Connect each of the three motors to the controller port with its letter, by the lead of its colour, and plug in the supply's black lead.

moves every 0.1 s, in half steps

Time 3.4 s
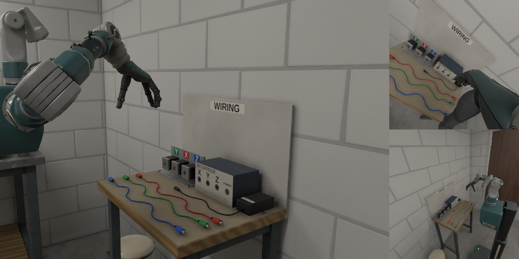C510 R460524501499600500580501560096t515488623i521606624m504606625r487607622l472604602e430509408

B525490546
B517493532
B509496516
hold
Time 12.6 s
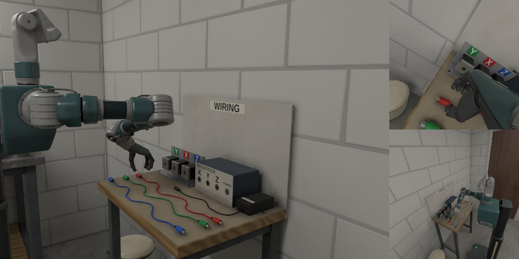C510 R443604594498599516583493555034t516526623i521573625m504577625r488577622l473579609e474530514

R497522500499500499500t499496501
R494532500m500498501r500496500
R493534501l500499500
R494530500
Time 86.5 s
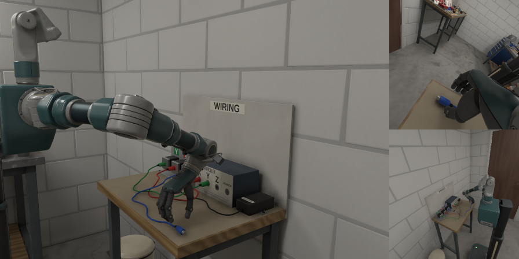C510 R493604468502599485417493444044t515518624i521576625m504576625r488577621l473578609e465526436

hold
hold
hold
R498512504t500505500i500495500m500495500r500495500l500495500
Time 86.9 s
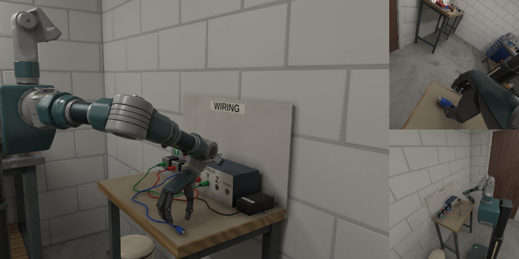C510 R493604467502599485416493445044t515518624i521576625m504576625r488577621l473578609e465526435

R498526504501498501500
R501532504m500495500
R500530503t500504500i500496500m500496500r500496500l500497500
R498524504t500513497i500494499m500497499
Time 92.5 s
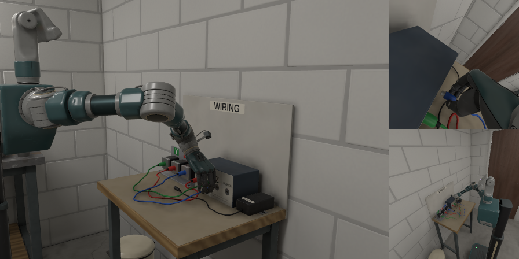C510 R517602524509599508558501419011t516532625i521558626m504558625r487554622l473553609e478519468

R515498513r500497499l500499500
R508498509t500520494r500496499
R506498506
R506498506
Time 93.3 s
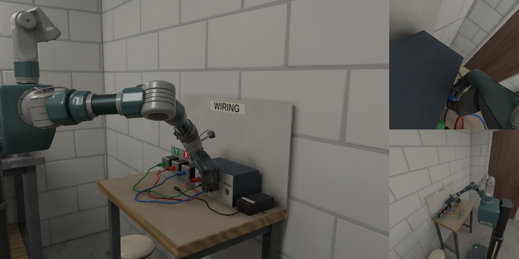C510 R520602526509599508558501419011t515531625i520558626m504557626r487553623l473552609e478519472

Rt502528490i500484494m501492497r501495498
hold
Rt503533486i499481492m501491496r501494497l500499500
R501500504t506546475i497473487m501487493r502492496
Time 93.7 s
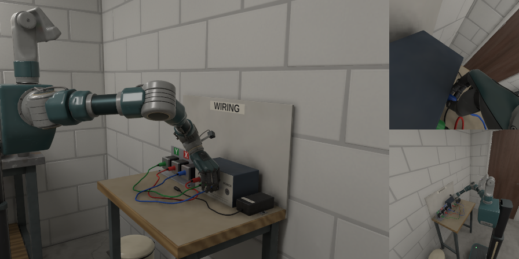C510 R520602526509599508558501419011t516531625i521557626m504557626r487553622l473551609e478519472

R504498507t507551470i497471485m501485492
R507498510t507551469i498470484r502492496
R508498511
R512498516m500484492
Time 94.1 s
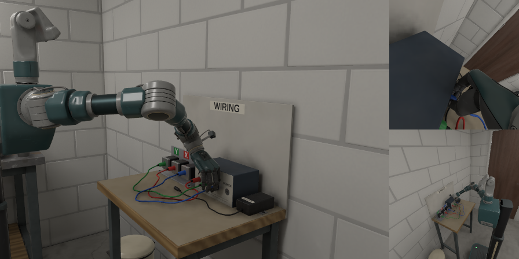C510 R521602527509599508558501419010t516532625i521557626m505557626r487552622l473551609e479519473

R515498519
R518498522
R514500520
R517500523
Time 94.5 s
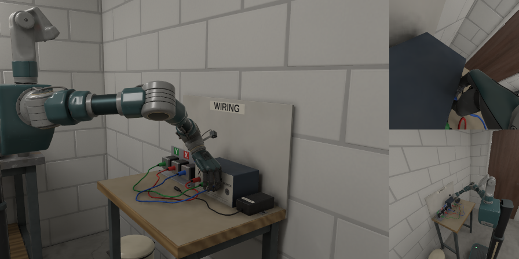C510 R522602527508599507558501419010t514533625i520557626m507557626r487552622l473551609e479519475

R517500523
R517500523
R515500521
R507500513
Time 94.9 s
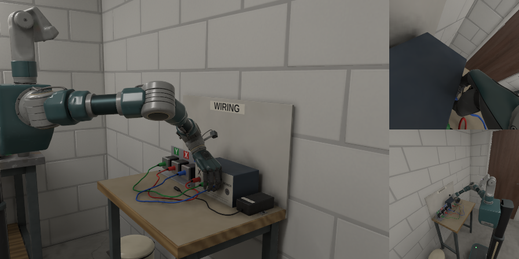C510 R522602528508599507558501418010t513533625i520557626m507558626r487552622l473551609e479519476

R497500503
R492500497
R489500494
hold
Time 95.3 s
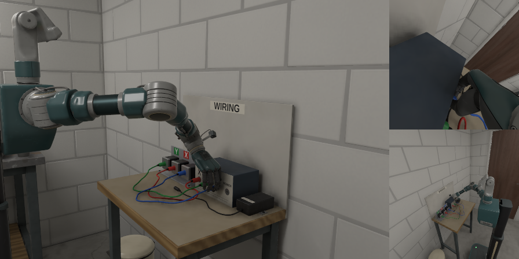C510 R521602527509599508559501419010t516533625i521558627m507558626r488552622l473551609e479519473

hold
R492500497
hold
hold
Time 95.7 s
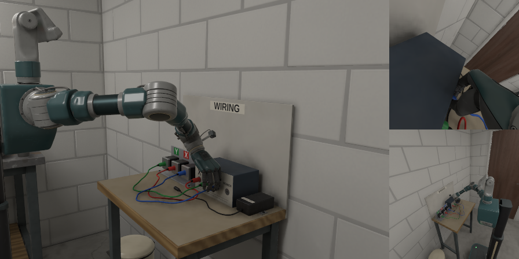C510 R521602527510599509559501419010t516533625i521558627m507557626r488551622l473551609e479519472

R494500500t506550471i498469485r501494497l500499500
R496500501t504539481i499478490m498489494r500500498l499504501
R497500500t500513495i500496497m497501498r500510500l499513501
R496496498t499494499i501510499m497510499r500512500l499516500
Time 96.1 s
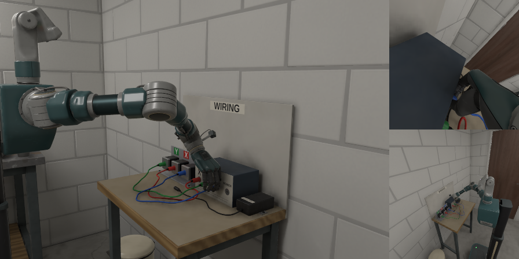C510 R521602528509599508559501419012t515533625i520560626m505560626r488556621l472558610e479519473

R489480491t499491499i502511498m498511499r500516500l501516499
R481458485t499490500i501510499m499510500r500511500
R464446474500498500500i500505500m500505500r500506500l501506499
R451448461500490500500t500498500i500501500m500501500
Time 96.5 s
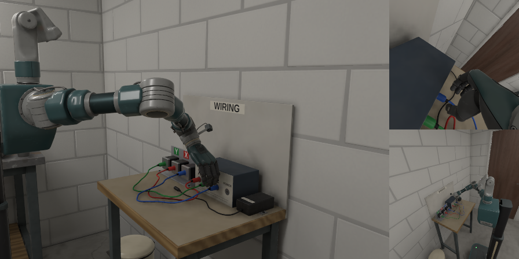C510 R516594523509599508560501420032t514523624i521570625m504570625r488569621l473571609e477516467

R463464455499472501500t501501500m500499500l500501500
R480484456499456501500i500499500e472516410
R497498459497448500500
R505504462497444500500
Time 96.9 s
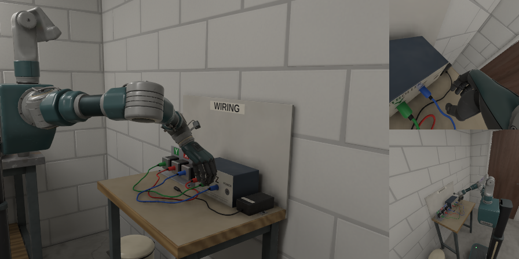C510 R513591514506599510582501443030t515525624i521569625m504569625r488569621l473571609e472518449

R509504466497444500500e459530420
R511504468497444500500e455532421
R511506468497444500500
R511508471497444500500
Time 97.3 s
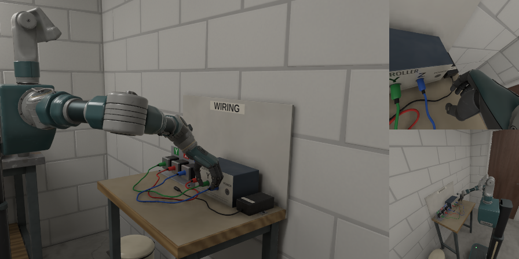C510 R516592508502599510598500480030t515525624i521569625m504569625r488569621l473571609e463524433

R510514473497446500500
R510520479497446500500
R512532486497444500500
R511542495497444500500
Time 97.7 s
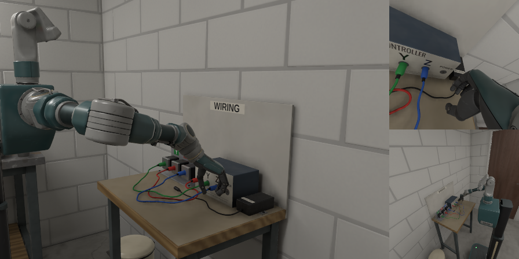C510 R519598504498600508598500521030t515525624i521569625m504569625r488569621l473571609e456528425

R511552506499446499500
R507558519499450499500
R495554535499464499500
R483544546499478499500
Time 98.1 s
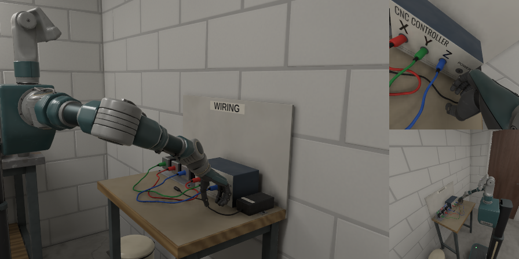C510 R519609509496600506587500549030t515525624i521569625m504569625r488569621l473571609e459527428

R479530542
R482516531
R488506517
hold
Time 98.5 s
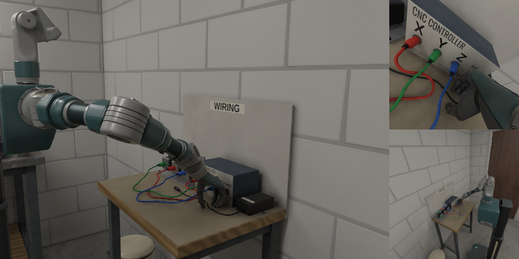C510 R517613514496600506586500551029t515525624i521569625m504569625r488569621l473571609e463527433

hold
R499500501t500502500i500498500m500497500r500497500l500497500
R499502501t500504500i500496500m500495500r500495500l500495500
R497502500500498500500l500495500
Rt500504500i500496500m500495500r500495500l500495500
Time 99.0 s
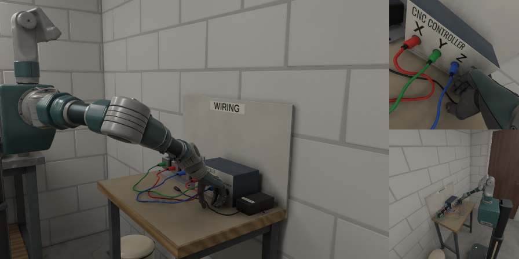C510 R517613514496600506586500552023t515528624i521566625m504566625r488565621l472567609e463527433

Rt500503500i500496500m500495500r500495500l500495500
R496504498t500503500i500496500m500495500r500495500l500495500
Rt500503500i500496500m500495500r500495500l500495500
Rt499503500i500496500m500494500r500495500l500495500
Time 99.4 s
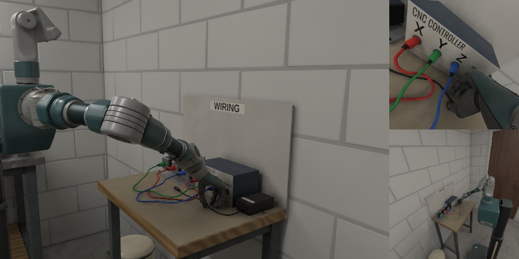C510 R517613515497600506585500552016t516531624i521561625m504563626r488560622l472561609e463527433

Rt499504500i500496500r500495500l500495500
R494504494499502501500t500504500i500495500m500494499r500495500l500495500
R502504482499510501500t500504500i500495500m500494499r500495500l500495500
R511504465499518501500t500504500i500495500m500494500r500496500
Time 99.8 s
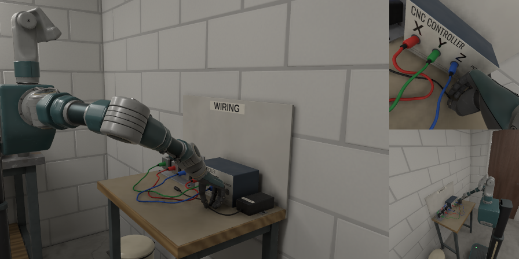C510 R518613513497600506587500550006t515536624i521556625m504557625r488554622l472555609e463527433

R518502449500526500500t500504500i500495500m500496500
R523502437500532500500t499504500i500495500m500496500r500495500l500495500
R527502430500536500500t499504500i500495499m500496500
R530504427500538500500t499504500i500495498m500496500
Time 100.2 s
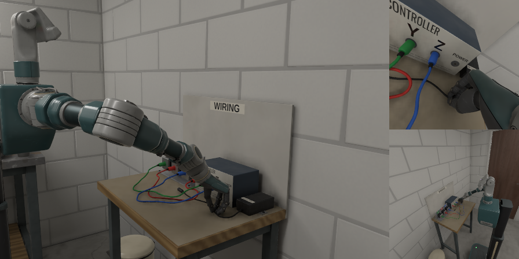C510 R523613502497600507595500531000t516539625i521551626m504552625r488548622l472550609e459528428

R528504426499538501500t499506500i500496499m500495500
R527504424497538500500m500498500
R527504427497536500500t498508497i499497499
R524506430497532500500t499516494i498493497m501497498r500498499
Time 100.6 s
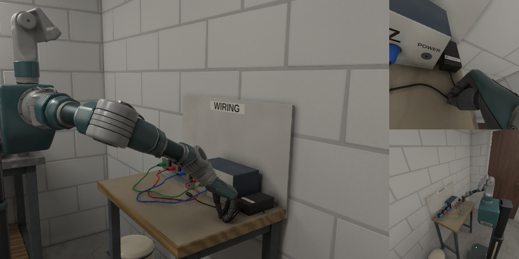C510 R529612490499600508600500506000t516539626i522549625m504548625r487550623l472549609e457529426

R517508440497526500500t501520492i498491496m501496498
R507508444496522501500t502520493
R505506465r500498499
hold
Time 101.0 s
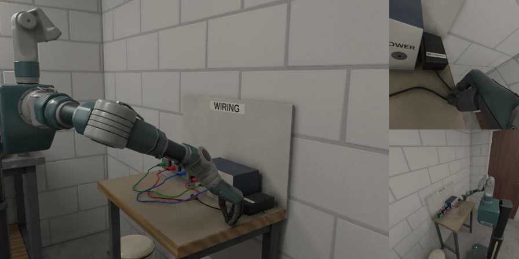C510 R533612484500600509600501494000t516539626i520547624m505550626r487546621l472549609e456529425

Rm500494497
hold
hold
R499498499500500500500
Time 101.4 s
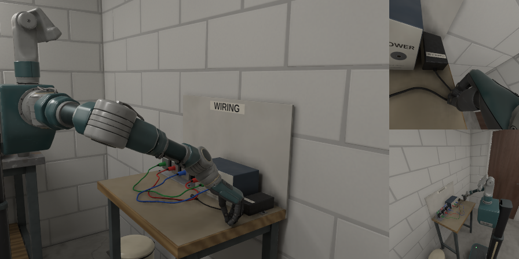C510 R533612484500600509600501494000t516539626i520547624m505550626r487545621l472549609e456529425

hold
R497500497
hold
hold
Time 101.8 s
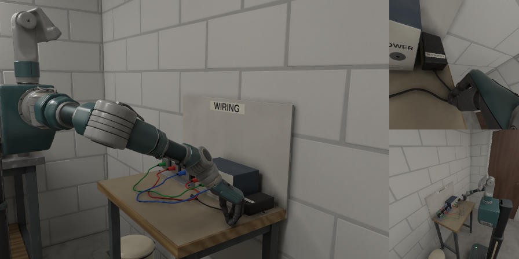C510 R533612484500600510600501494000t514540625i520547624m505548625r487545621l472549609e456529425

R496498501500500500500 B500500500
hold
hold
hold
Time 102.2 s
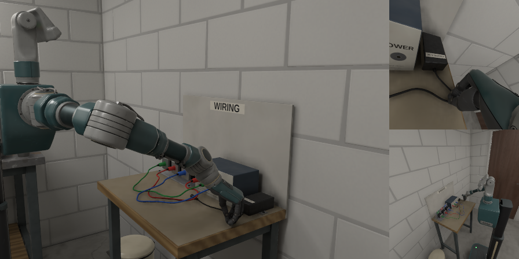C510 R533612484500600510600501494000t514540625i520547624m505548625r487545621l472549609e456529425

R497498500500500500500
hold
hold
hold
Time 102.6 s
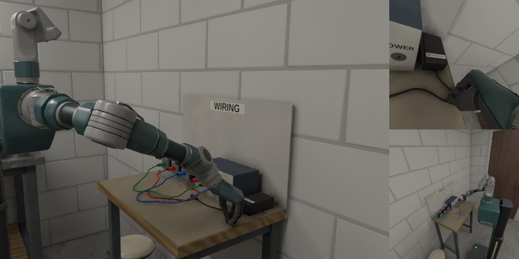C510 R533612484500599510600501494000t514540625i520547624m505548625r487545621l472549609e456529425

hold
Rt502512495i500498499m500501499r500504501l499504501
Rt502498499i501511502m499513501r499513501l499514501
Rt501485499i501521501m499520501r499522501l499522501
Rt501483500i501522501m500516500r499523501l500517500
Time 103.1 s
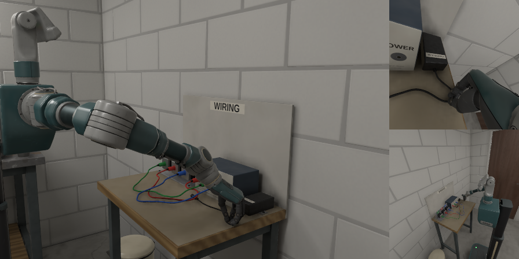C510 R533612484500600510600501494004t515538624i521555627m504558626r487557622l471561610e456529425

Ri500515499m500513500r501514500l501509499
Ri500508499m500509500r501507500l502506499
Rm500505500
Rm500503500r500501500
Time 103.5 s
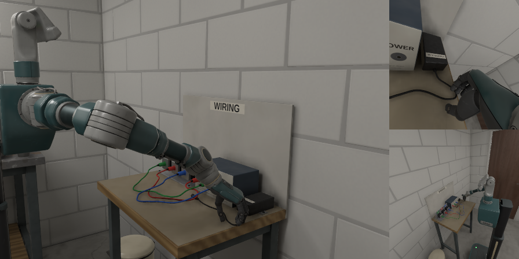C510 R533612484500600510600501494032t515523625i521570626m504571625r487571622l472573610e456529425

hold
hold
R496502493497502500500
R496506482494504500500
R495498480494504500500
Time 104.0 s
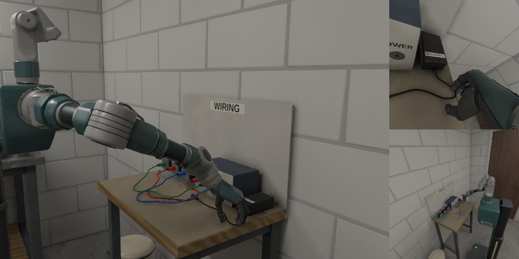C510 R533612483500600508600501493033t515523625i521571626m505571625r487572622l473574610e456529425

R495484486m499501501
R496468499m500500501
R496458507500498500500m500499500
R490464521500488500500
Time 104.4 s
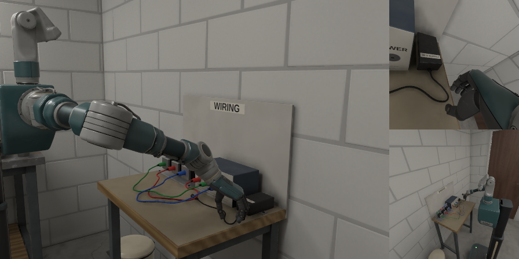C510 R533607481500600507600501492034t515523625i521571625m504572626r487572622l473574610e454529423

R481478535500478500500
R478492546500470500500
R475498552500466500500
R475502555500466500500
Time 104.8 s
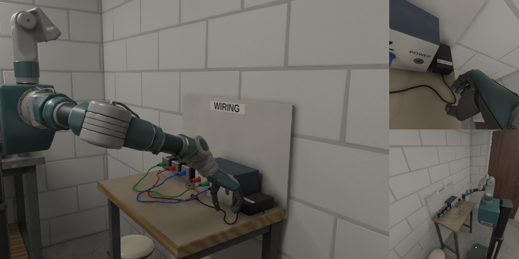C510 R529604490499600507599501512033t515523625i521571625m504571625r487572622l473574610e454529423

R475502555500466500500
R475502555500466500500
R476502550501466499500
R479502545501470499500
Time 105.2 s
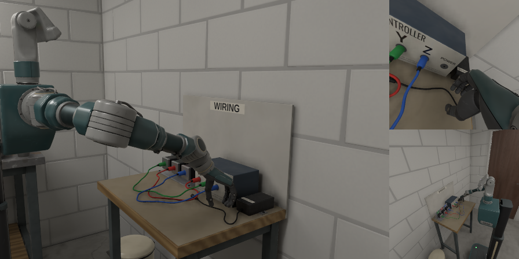C510 R524605501497600506593500536033t515523625i521571625m504571625r487572622l473574610e457528425

R481502538500476500500
R484500529500482500500
R487500521501488501500
R491500511501492501500
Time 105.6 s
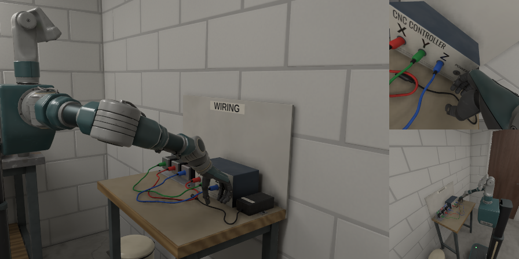C510 R521606508496600506587500549033t515523625i521571625m504571625r487572622l473574610e459528427

hold
R497498500
hold
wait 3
R499498499
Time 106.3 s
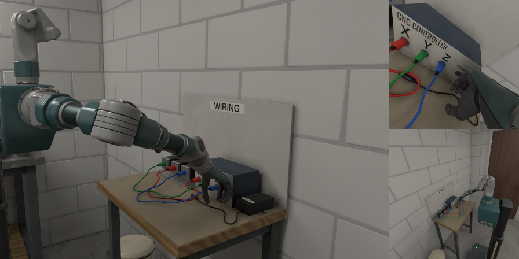C510 R521606508496600506586500551033t515523625i521571625m504571625r487572622l473574610e459528428

hold
hold
hold
R491512511t500506500i500495500m500496500r500495500l500496500
R488522522m500495500r500494500
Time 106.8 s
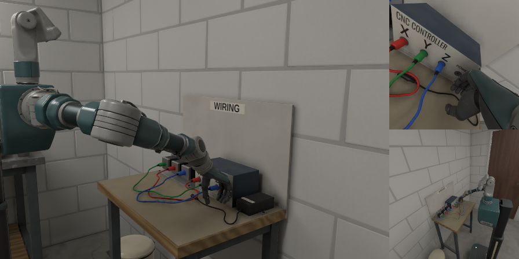C510 R521606508496600506586500551032t515524625i521570626m504570625r487571622l473573610e459528428

R487526527499500499500t500506500i500495500m500495500r500494500l500496500
R490522524t500506500i500494500m500495500r500494500l500495500
R490518518i500495500m500495500r500494500l500495500
R493514513t500505500i500494500m500495500r500494500l500495500
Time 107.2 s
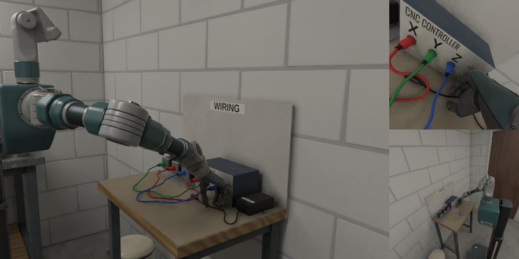C510 R519611513496600506586500551017t515531625i521563626m504564625r487563622l473567610e462529432

R494510506t500505500i500494500m500495500r500494500l500494500
R496506501t500505500i500494500m500495500r500494500l500494500e507494504
Rt500506499i500494499m500495500r500494500l500494500
Rt500506500i500494500m500501500r500494499l500494500
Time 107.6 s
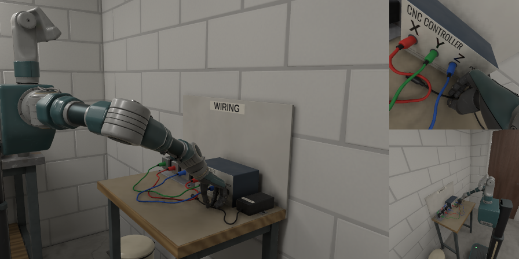C510 R519612514497600506586500550006t515537625i521556626m504560626r487556622l473560610e463528433

Rt500505500i500495500m500501500r500494499l500494500
R493504496500502500500t500504500i500495500r500494500l500494500
R489504477500508500500t500506499i500494498r500495500l500494500
R484504457499514501500i500494498l500494499
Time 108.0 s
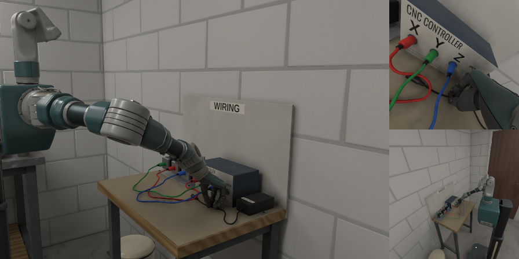C510 R519612513497600506587499549001t515542625i522553626m504562626r487549622l472553610e463528432

R477506430499522501500t500505500
R475506413499526501500t500503499i499497499m500498499r500503500l500501500
R472506405499530501500t501507497i499494498m500496499r500503500
R472506402499532501500t501514495i498489496m500492498r501500500l500501500
